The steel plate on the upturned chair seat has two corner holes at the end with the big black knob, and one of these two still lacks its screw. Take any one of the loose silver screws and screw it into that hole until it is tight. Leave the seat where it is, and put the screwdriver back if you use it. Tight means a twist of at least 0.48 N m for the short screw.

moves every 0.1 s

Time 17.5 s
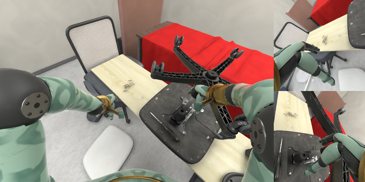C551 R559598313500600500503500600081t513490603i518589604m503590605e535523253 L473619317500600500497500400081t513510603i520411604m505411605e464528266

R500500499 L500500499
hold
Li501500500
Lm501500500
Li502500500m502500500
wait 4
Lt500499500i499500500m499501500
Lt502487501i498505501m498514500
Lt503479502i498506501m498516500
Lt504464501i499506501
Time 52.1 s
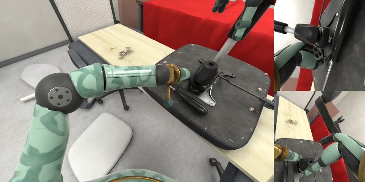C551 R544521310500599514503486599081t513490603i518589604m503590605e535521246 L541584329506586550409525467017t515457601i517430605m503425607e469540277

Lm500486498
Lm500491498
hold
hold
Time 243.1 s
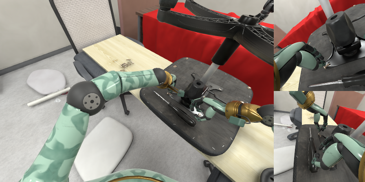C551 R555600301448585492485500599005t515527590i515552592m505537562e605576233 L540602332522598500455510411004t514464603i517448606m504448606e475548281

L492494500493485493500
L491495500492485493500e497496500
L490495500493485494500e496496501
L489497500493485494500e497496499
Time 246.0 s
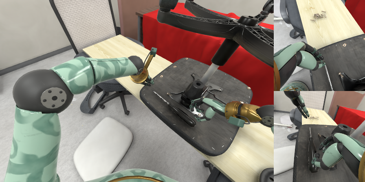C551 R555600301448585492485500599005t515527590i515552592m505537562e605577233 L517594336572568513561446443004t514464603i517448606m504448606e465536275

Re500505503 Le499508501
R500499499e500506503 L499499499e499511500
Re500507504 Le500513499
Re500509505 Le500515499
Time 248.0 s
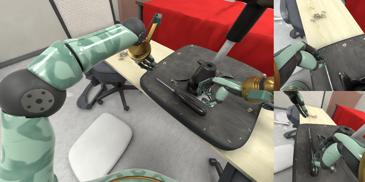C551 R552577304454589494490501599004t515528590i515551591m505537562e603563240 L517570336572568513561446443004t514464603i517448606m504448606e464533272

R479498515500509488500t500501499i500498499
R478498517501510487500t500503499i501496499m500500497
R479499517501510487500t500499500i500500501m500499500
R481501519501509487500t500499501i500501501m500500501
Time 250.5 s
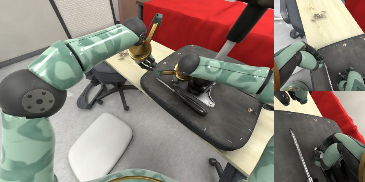C551 R543591334503600503536496593001t514530590i515549592m505537563e571540270 L517570335572568513561446443004t514464603i517448606m504448606e465533271

R499501498i500495500
Rt500504500i500495500
R499502499t500499500i500499500
Rt501501499i501498499m500500499
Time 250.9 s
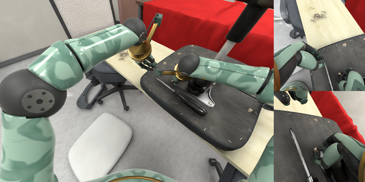C551 R543591334503600503536496593000t514532591i516546592m505537563e571540270 L517570335572568513561446443004t514464603i517448606m504448606e465533272

R499501499t501503498i501497498m500500497
Rt501503498
Rt500503498i500496498m500500497
Rm500500497
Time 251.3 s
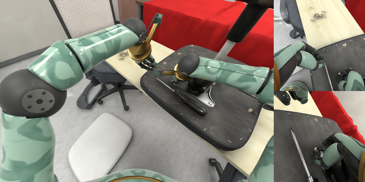C551 R543591334503600503536496593000t515532590i516546591m505537559e571540270 L517571335572568513561446443004t514464603i517448606m504448606e465533272

hold
Rm500500497
hold
R499499499
R499498499m500500498
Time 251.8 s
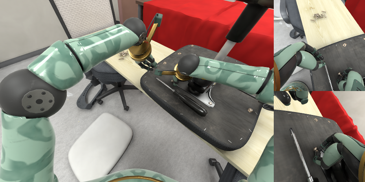C551 R543591334503600502536497593000t515532590i516546591m506537556e571540270 L517570335572568513561446443004t514464603i517448606m504448606e465533271

R500497499
hold
hold
R499500499
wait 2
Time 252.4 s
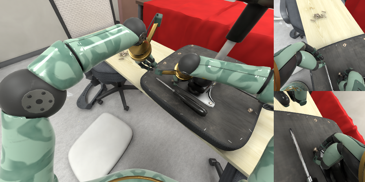C551 R543591334503600503536496593000t514532590i516545591m506537554e571540270 L517570335572568513561446443004t514464603i517448606m504448606e465533271

R498499500
R496499502
R494499505501498500500
R492500506501496501500
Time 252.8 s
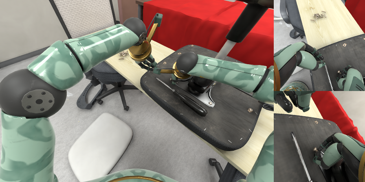C551 R541590336503600503534496594000t514532590i516545591m506537554e570540271 L517570335572568513561446443004t514464603i517448606m504448606e465533271

R492500507502495501500
R493500507502495501500
R494501505501497501500
R495502503
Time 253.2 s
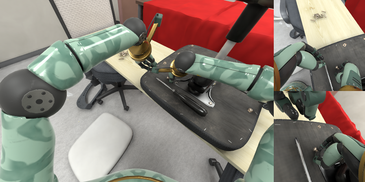C551 R538591339501600505529495596000t514532590i516545591m506537554e569541272 L517570335572568513561446443004t514464603i517448606m504448606e465533271

R497502501
hold
R500501499
hold
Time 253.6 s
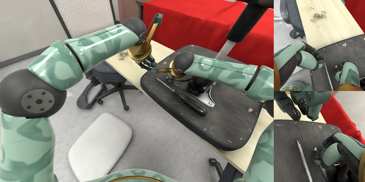C551 R538592339501600505529495596000t514532590i516545591m506537554e569541273 L517570335572568513561446443004t514464603i517448606m504448606e465533271

hold
hold
Rt500502499i500498499
Rt500499500i500499500
Rt500498500i500502500
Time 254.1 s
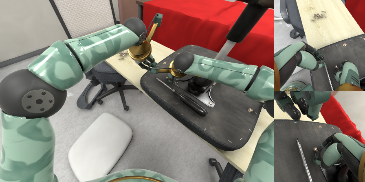C551 R538592339501600505529495596000t514532590i516545591m506537554e569541273 L517570335572568513561446443004t514464603i517448606m504448606e465533271

Rt500497500i500503500
R499500499t500496500i499505500
Rt500497500i499505500m500500502
Rm500500505
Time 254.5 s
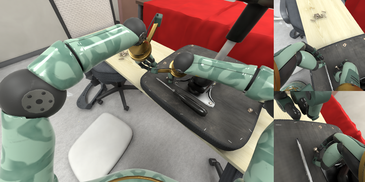C551 R538592339501600505529495596003t514528590i515550591m506537555e569541273 L517570335572568513561446443004t514464603i517448606m504448606e465533271

Rt500499501
Rt500499501m500500505
Ri500501500m500500502
Rm500500502
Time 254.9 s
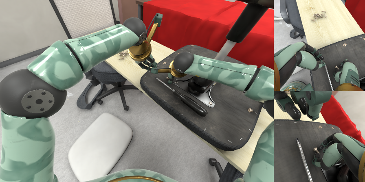C551 R538592339501600505529495596005t514527591i515553591m506537561e569541273 L517570335572568513561446443004t514464603i517448606m504448606e465533271

Rm500500502
hold
Rt500505500i500495500
R499501498
R499502498
Rt501503500i501495500
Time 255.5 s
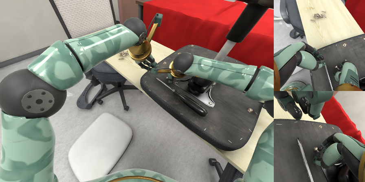C551 R538592339501600505529495596000t514531591i515548592m506537562e569541273 L517570335572568513561446443004t514464603i517448606m504448606e465533271

Ri500495500
R500502499t500502500
Rt500500499i500499499
R499502499t500502498i500498498m500500498
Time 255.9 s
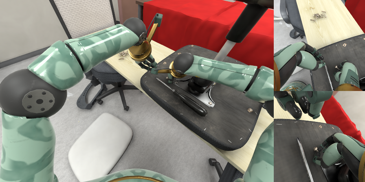C551 R538592339501600505529495596000t515532591i516546592m506537562e569542273 L517570335572568513561446443004t514464603i517448606m504448606e465533272

Ri501497498m500500497
Rt501504498i501496498
Rm500500497
R499500499m500500497
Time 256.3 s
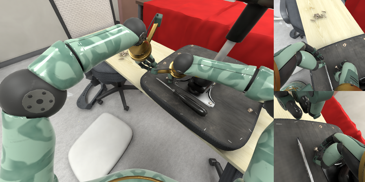C551 R538592339501600505529495596000t515532589i516545591m506537559e569542273 L517571335572568513561446443004t514464603i517448606m504448606e465533272

R499499499
R499498499
R499496499t500503499m500500497
R499495499
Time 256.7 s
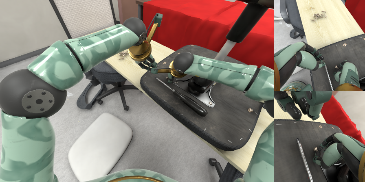C551 R538591339501600505529495596000t515532590i516545591m506537556e568541273 L517570335572568513561446443004t514464603i517448606m504448606e465533271

R500494499
R500495499
hold
Rm500501499
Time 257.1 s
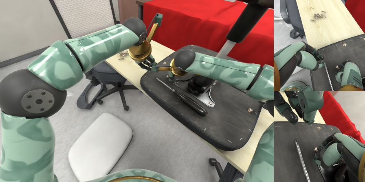C551 R538590339501600505529495596000t515532590i516545591m506538554e568541273 L517570335572568513561446443004t514464603i517448606m504448606e465533271

hold
hold
Li500498500m500498500
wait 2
Li500498500m500498500
hold
Li500498500m500498500
hold
Li500498500m500498500
hold
Li500498500m500498500
hold
Li500498500m500498500
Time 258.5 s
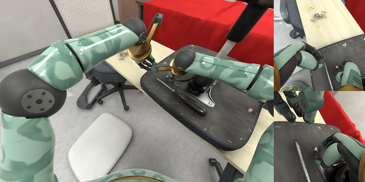C551 R538590339501600505529495596000t515532590i516545591m506538553e568541273 L517570335572568513561446443010t514464603i517442606m503442606e465533271

hold
R499499499502499501500 Lt500499500i500498500
R500497498505498504500
R501496498508498506500 Li500498500
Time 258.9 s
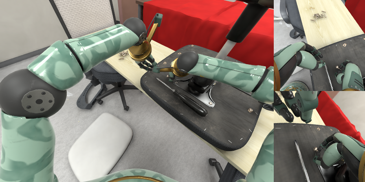C551 R538589339498600508528492596000t515532590i516545591m506538553e571541271 L517570335572568513561446443011t514464603i517440606m503441606e465533271

R501496498509498507500
R500496497509498508500 L502502499
R499497496510498508500 L506503499
R499498496510498508500 L509504498
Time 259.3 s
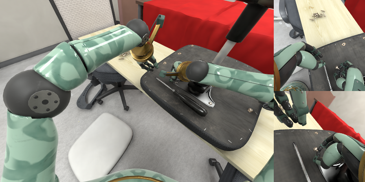C551 R538587339485596524526480594000t515532590i516545591m506538553e578542267 L519571335572568512561446443011t514463603i517439606m503441606e466533272

R500498497509498508500 L512505498
R500498497509498508500 L513506498
R499499496510498508500 L513506498
R499499496510497508500 L513506498
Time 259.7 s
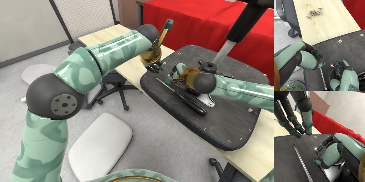C551 R537587338472588537526470592000t515532590i516545591m506538553e584545264 L526574335572568512561446443011t514463603i517439606m503441606e471536272

R500499496509497508500 L512506498
R499499497508498507500 L510505498
R499500498507499505500 L508504498
R499500498505499503500 L505502498
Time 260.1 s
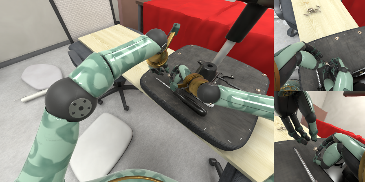C551 R537586337463581546527462588000t515532590i516545591m506538553e589551262 L530576335572568512561446443011t514463603i517439606m503441606e475538273

R499499498503499502500 L502501498
L500501498
hold
hold
L500502498499500499500
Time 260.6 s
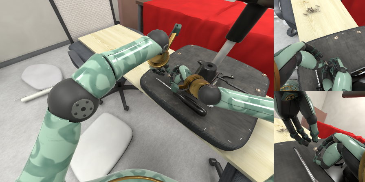C551 R537586337461579547527461588000t515532590i516545591m506538553e591552262 L531576335572568513561446443011t514463603i517439606m503441606e476539273

L502504498499499497500
L503506498499499496500
L503506499498500496500
L503506499498500497500
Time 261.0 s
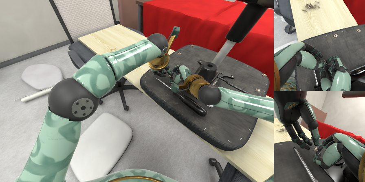C551 R537586337461579547527461588000t515532590i516545591m506538553e591552262 L533578335575565511559441444011t514463603i517439606m503441606e476539274

L503504498499500498500
L502503498
L501501499500500499500
L499500499
